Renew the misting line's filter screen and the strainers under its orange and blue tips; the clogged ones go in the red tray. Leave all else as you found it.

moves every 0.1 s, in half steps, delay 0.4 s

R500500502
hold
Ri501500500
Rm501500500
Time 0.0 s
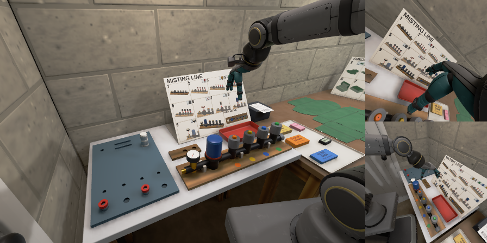C530 R547551390500600500489500599081t513490603i520589604m505589605e579498290

Ri502500500m502500500
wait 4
R500500498i500499501
R491504485t500503501i500497501m500498500
R477510468t500508502i500493502m500496501
R458520443t500504501i500497500m500495500
R441528420t500505501i500499500
R430534404t500514502i500496500m500492500
R427534400t500504500i500502499m500497500
R436532413i501499498m500495500
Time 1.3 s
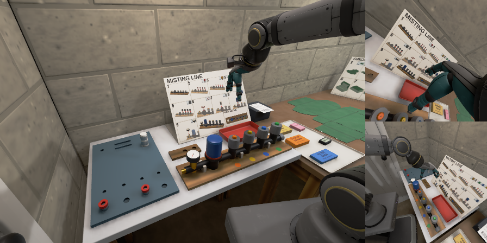C530 R546552388500600500489500599081t513492604i520584606m505588605e579498289

R449526428i501500498m500496500
R466518452t500500499
R477510468t500506500i500504500m500496500
R486506482t500518500i499498501m500491499
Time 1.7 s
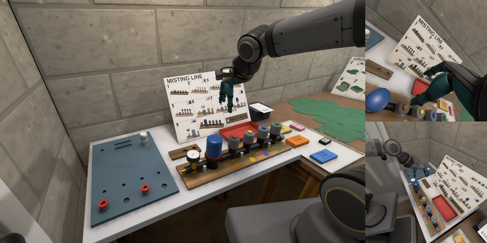C530 R536557374500600500489500599063t513503606i519576608m505581606e580499281

Rt500501500i500501500m500499500
R497502496t500508500i500494500m500497500
Rt500491499i500500498m500505500
Ri500500499
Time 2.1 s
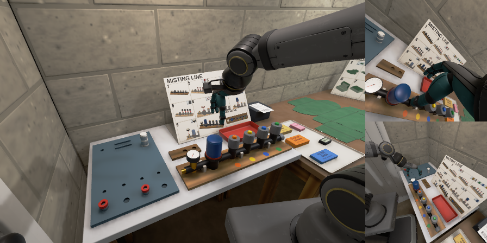C530 R529560364500600500489500599063t513502605i520578606m505577606e581500276

Ri500502499
hold
hold
hold
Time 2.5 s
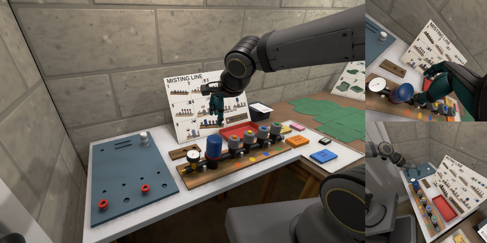C530 R528561362500600500489500599052t513509605i520575606m505573605e581500276

hold
R503498504
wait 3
R501502504500508500500
R500506502500518500500
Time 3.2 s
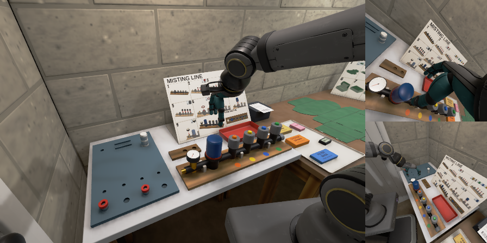C530 R528561362500600500489500599062t513502604i520576605m505577605e581500276

R500510502500534500500
R502514502500550500500
R502518502500570500500
R500522502500586500500
R500526502500600500500
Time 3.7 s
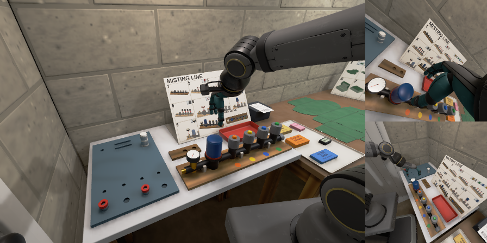C530 R528561363500600500493500600062t513502604i520576605m505577605e580500276

R500528502500610502500
R501530504502618502500
R501530504502620500500
R501530504502620500500
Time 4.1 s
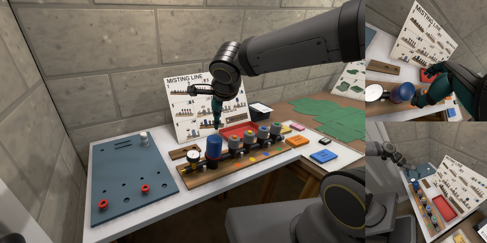C530 R528564363500600499526500597062t513502604i520576605m505577605e576499281

R502530502500616498500
R504530501500606498500
R504526501500594498500
R502522500500578500500
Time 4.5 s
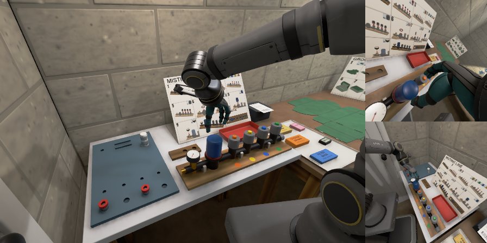C530 R528568363499600500578501563062t513502604i520576605m505577605e572499302

R502516500500562500500
R502512500500544500500e485512515
R502506502500528500500e487506505
R500504502500516500500
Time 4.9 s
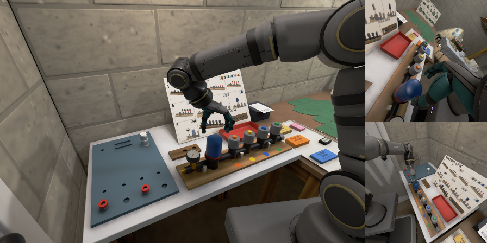C530 R528573363500600500600500507062t513502604i520576605m505577605e567505321

hold
R502500502500504500500e493498493
Re492496489
R502498500500502502500
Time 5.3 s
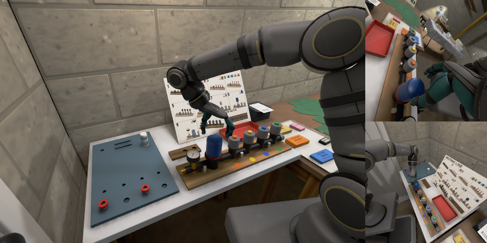C530 R528575363500600500597500477062t513502604i520576605m505577605e565507325

hold
hold
hold
R502516500
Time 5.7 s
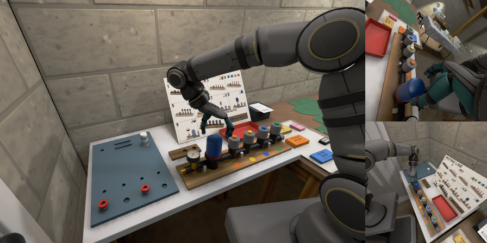C530 R528576363500600500596500474062t513502604i520576605m505577605e563507324

R502532500
R502544500
R502546502
R502538502
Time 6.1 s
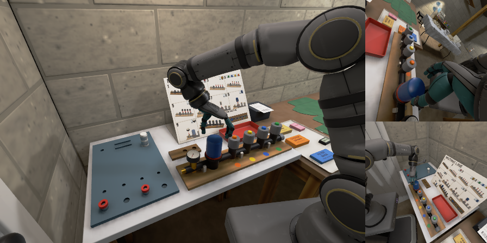C530 R528576363500600500596500473062t513502604i520576605m505577605e563507323

R502530502t500504500i500497500m500497500
R502518500t500510500i500491500m500491500
R502510500t500513500i500487500m500488500
Rt500504500i500498500m500499500
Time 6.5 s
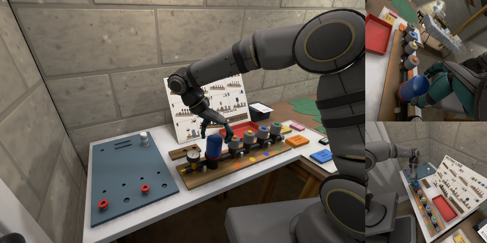C530 R528581363500600500596500473062t513502604i520576605m505577605e562508325

R502502500t501512499i500496500m500498499
Rt501524496i499491499m500493498
Rt502532493i499486498m500487497
Rt502530493i499486498
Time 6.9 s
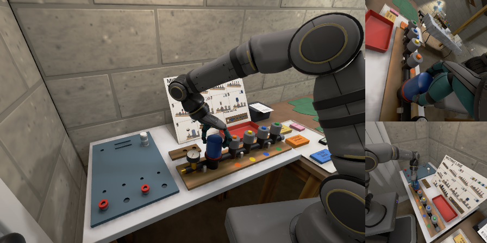C530 R528585363500600500596500473049t513508604i520569605m505569605e562509326

Rt503533492i498482498m500485497
R504500501498476498500i498482497
R504500501500432498500
R502500502500390500500t503533491i499483497
R502500502500362500500
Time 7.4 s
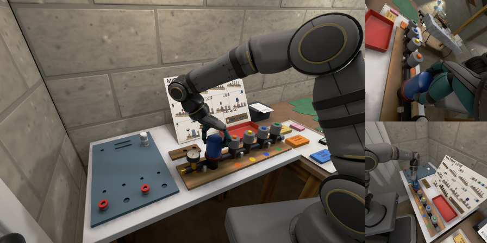C530 R527586363499600501596501473045t513511604i520569605m505568605e562509326

R502500502500354500500t502531492i499484498m500487497
R500500502500350498500
R500500500502352498500t502530493i498485498m500488497
R500500500502352498500t503528493
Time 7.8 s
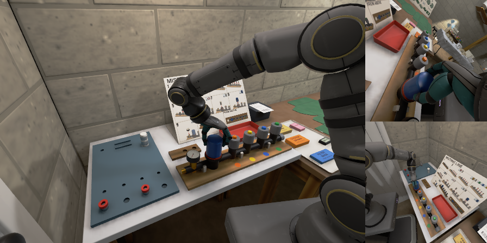C530 R528586363499600500600501510045t513510605i520568605m505568605e563507322

R502500500500354500500t503528494i498486498
R502500500500358500500t503527494m500488498
R500500500500366500500
R500498500502382502500
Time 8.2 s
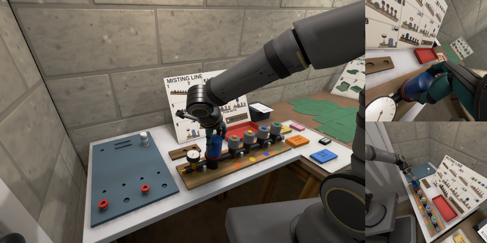C530 R528585363500600500560500580045t512511604i520569605m505568605e570499305

R500498500502398502500t501528493i499482497m500486496
R500500502502408502500
R500500502500412502500
R500500500500414500500
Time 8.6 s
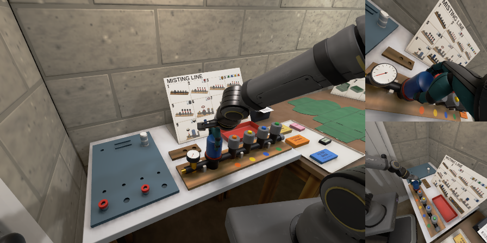C530 R528585363501600499487501599045t514512604i520570605m505569605e576498287

R500500500498414500500
R500500500498406500500
R500502498498392500500
R502504498498386500500e429496553
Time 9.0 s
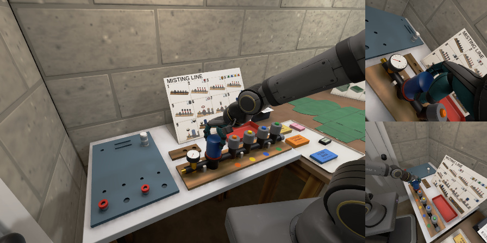C530 R528585363500600500439500579045t512512604i520570605m505569605e585498288

R502500498500396500500e343498521
R500496500502412502500
R498496500505426503500t505529492i499483498
R498498500500432502500
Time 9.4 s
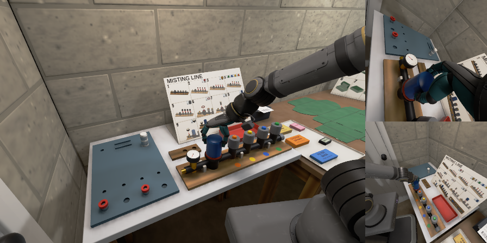C530 R528585363501600499407501537045t511512604i520570605m504569605e591499298

R500500498498418500500
R500500498498392498500e406546561
R500500498498370500500t503529493i498484498m500486497
R500500498498356500500e425558566
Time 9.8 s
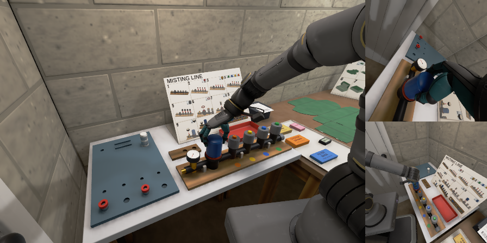C530 R528585363500600501401500489045t511512604i520570605m505569605e567499301

R502500498498352500500t503527493i499486498m500488497e453548560
R502500498498352498500t503526494m501489498e481532551
R502498498498380498500t503525494i499488498e503516538
R502498500500424500500t503526495i499488499m501490498
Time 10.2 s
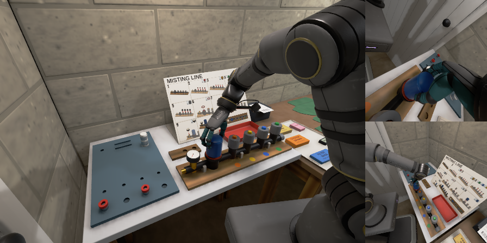C530 R528585363500600501423501436045t511511604i520569605m504569605e552506309

R502498500500466500500t503526495i499489499
hold
Rt503527494m500490498
hold
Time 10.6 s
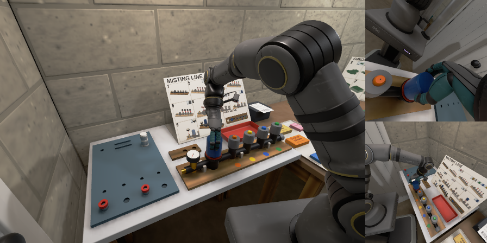C530 R528585363500600500488500401045t510510604i520568605m505568605e546512318

Rt502521497i499491499m500492499
R502500500500498500500t501506500i500497500m500498500
Rt500499500i500501500m500501500e507496503
R502502500502500500500t500499500i500502500m500501500
R502500502502516500500t500499500i500502500m500502500
R502500500500556500500t500498500i500503500m500503500
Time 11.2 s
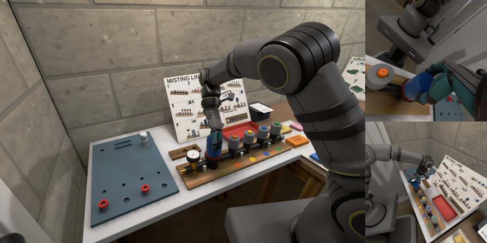C530 R528585363500600500497500400045t510510604i521568605m505568605e547512319

R502500502500598500500t501493500i500506500m500506500
R502500500500628500500i500505500
R502498502500642500500t502497500i499502500m500503500
R502498500498646500500
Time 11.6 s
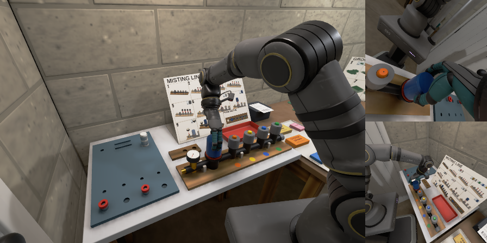C530 R528585363500600500496500400050t510508604i521570605m505570605e548511319

R502496502498646502500t501501500
R502498500498646502500t501501500
R502498500500646502500
R504500499500644500500
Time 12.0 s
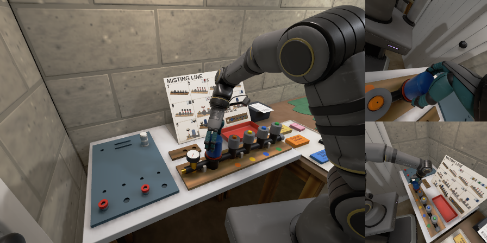C530 R528585363500600501440501420061t511502604i521575605m505575605e555506316

R504500499500640500500
R500498502500624502500
R499494504502608502500
R497494505504596501500
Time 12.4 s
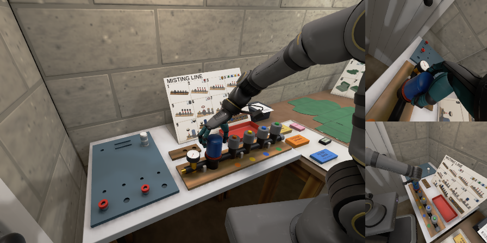C530 R528585363501600500401501489060t513503604i520575605m505575605e571499304

R496494503504590501500
R498498502502588502500
R498498502502586502500
R500502502500592500500
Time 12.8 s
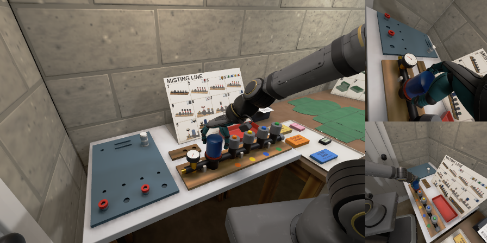C530 R528586362501600498418502557060t513503604i520575605m505575605e586498294

R500502502500606500500
R500502502500622500500e452500528
R500502502500634500500
R498496502502642500500
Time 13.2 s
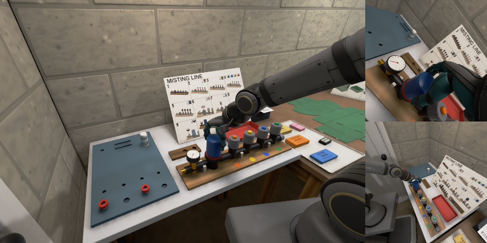C530 R528585363500600500455501589060t513503604i520575605m505575605e580498285

R499494504504646501500e510518696
R499492504504648501500
R501498504504648499500
R502502500499648496500
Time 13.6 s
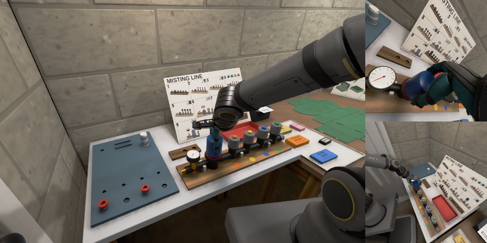C530 R528586362501600498516502599060t513503604i520575605m505575605e571498287

R502506498497646496500
R502504498497636496500t500504500i500497500m500497500e452544558
R502502500498600498500t500510500i500491500m500491500
R502500500500560498500t500504500i500498500m500498500e472510503
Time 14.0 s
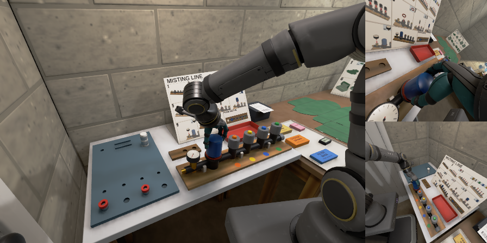C530 R527584363498600500583502556060t513503604i520575605m505575605e572502316

R502500500500524500500t500514499i500494500m500494499
R502500500500494500500t501507500i500497500m500496500
R502500500500448500500t501519497i499490499m500490498
R502498500500404500500t502529494i499485498m500486497
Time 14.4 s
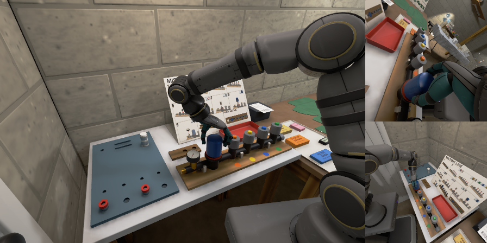C530 R528585363500600500599500484053t513506604i520572605m505572605e565510328

R502498500500370500500t502531493i499484498m500485497
R502498500500356500500t502532491i499483497m500484496
R502498500500352500500
R502498500500352498500m500484496
